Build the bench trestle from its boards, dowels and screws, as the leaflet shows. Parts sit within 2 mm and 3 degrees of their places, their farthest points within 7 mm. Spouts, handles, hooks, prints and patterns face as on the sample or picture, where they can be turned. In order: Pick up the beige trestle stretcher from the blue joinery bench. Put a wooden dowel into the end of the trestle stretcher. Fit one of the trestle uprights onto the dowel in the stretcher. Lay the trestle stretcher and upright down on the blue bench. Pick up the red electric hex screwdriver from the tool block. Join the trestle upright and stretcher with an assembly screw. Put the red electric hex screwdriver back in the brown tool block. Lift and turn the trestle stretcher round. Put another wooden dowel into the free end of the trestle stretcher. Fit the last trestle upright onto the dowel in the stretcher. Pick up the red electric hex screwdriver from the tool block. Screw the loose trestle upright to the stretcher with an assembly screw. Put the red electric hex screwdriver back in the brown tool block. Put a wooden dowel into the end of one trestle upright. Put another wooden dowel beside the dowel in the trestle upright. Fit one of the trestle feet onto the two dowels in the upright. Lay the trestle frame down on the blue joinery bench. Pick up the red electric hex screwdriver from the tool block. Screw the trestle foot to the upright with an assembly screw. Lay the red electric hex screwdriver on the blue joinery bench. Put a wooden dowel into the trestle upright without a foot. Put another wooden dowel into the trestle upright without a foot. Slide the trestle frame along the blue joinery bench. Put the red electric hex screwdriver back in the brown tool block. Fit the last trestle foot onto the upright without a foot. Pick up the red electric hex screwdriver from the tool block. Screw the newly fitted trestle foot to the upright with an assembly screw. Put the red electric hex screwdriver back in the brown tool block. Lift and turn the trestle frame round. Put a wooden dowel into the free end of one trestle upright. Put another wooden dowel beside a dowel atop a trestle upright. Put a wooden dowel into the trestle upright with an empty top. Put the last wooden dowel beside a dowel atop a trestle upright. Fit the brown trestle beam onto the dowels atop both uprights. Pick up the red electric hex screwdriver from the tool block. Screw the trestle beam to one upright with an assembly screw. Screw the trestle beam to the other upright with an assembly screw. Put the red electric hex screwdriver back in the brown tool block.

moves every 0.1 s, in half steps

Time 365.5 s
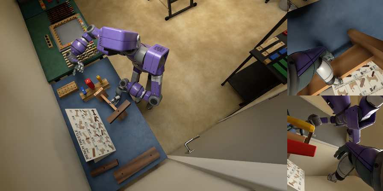C568 R356754402506495400591460508062t515508624i521585625m504586626r487586622e376748500 L415804351430500428498400501063t515491624i521413625m504412625r487412622e509785356

R515542519497476528500
R517550511497476530500
R520558506497476530500
R523566503497478530500
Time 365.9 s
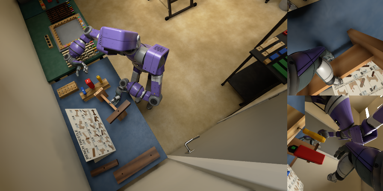C568 R360765405525496403595481525062t515508624i521585625m504586626r487586622e371747495 L415804351430501428498400501063t515491624i521413625m504412625r487412622e509785356

R523570499498480529500e479498475
R521562495499484524500e483500477
R515550497499488520500
R510528498
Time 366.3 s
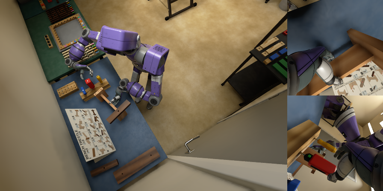C568 R365778405537499407593498537062t515508624i521585625m504586626r487586622e368748490 L415804351430501428498400501063t515491624i521413625m504412625r487412622e509785356

R503510499500498504500
R500500500
hold
R501500498
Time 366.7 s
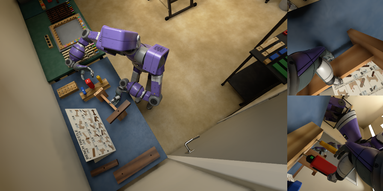C568 R365780405538500407593500538062t515508624i521585625m504586626r487586622e368749490 L415804351430500428498400501063t515491624i521413625m504412625r487412622e509785356

R508500481
R513502462503502499500
R519502447
R525500441t500503500i500498500m500497499r501498500
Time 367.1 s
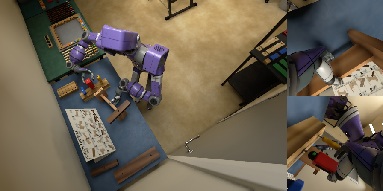C568 R368780396537501407593500537062t515508624i521585625m504586626r487586622e367751487 L415804351430500428498400501063t515491624i521413625m504412625r487412622e509785356

R525500441t500505500i500495500m500495499r501495500
R522500446t500505500m500495500
R518500453t500505500i500495500m500495500r500495500
R516500461t500504500i500495500m500495500r500495500
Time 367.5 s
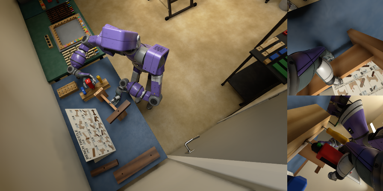C568 R373780385537501407593499537050t515514624i521579626m504579625r488580622e366756481 L415804351431501428498400501063t515491624i521413625m504412625r487412622e509785356

R510500476t500504500i500495500m500495500r500495500
Rt500504500i500495500m500495500r500495500
Rt500504500i500495500m500495500r500495500
Rt500504500i500495500m500495500r500494500
